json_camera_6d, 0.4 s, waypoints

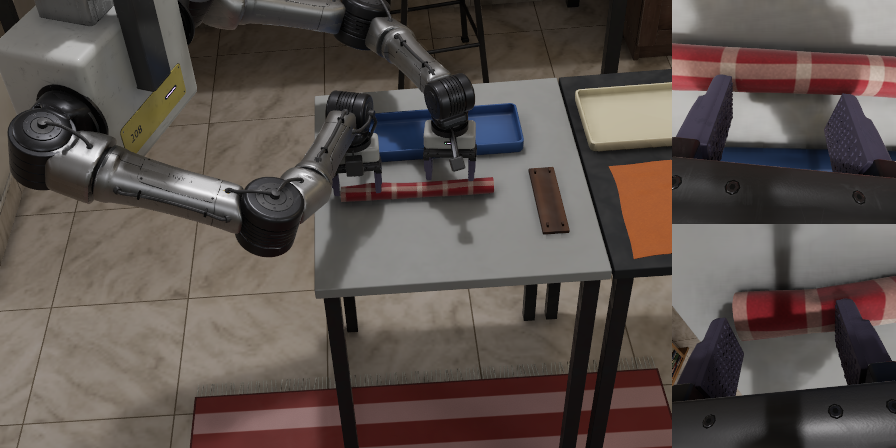R 41 -78 1961, 9 74 66, 100 -7 -6, 70. L 222 -105 1956, 8 74 66, -99 -3 16, 70. Base. Camera 1359, -8 -71 -70
{"right": {"position": [0.041, -0.078, 1.961], "rotation": [-0.003, -0.667, 0.745, 0.995, -0.073, -0.061], "gripper": 0.070}, "left": {"position": [0.222, -0.105, 1.956], "rotation": [-0.133, 0.669, -0.731, -0.988, -0.027, 0.155], "gripper": 0.070}, "base": [0.000, 0.000, 0.000]}

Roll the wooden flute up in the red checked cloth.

{"right": {"position": [0.041, -0.090, 1.979], "rotation": [-0.002, -0.663, 0.748, 0.996, -0.066, -0.056], "gripper": 0.069}, "left": {"position": [0.212, -0.108, 1.951], "rotation": [-0.644, 0.561, -0.521, -0.761, -0.392, 0.517], "gripper": 0.070}, "base": [0.000, 0.000, 0.000]}
